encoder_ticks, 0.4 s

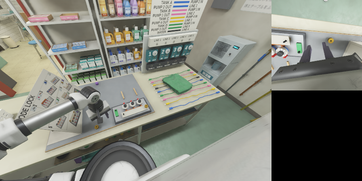R joints -80 106 95 138 83 75 106, 555 65 99, -1 -1 -100, -32 95 0, 38. Torso joints 638. Base. Camera 244 -29 629, 64 -24 -73, -36 -93 0
1134,3248,3131,3619,2989,2902,3249,38,638,0,0,2048

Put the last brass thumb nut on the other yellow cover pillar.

1051,3234,3189,3588,3035,2876,3184,38,638,0,0,2048
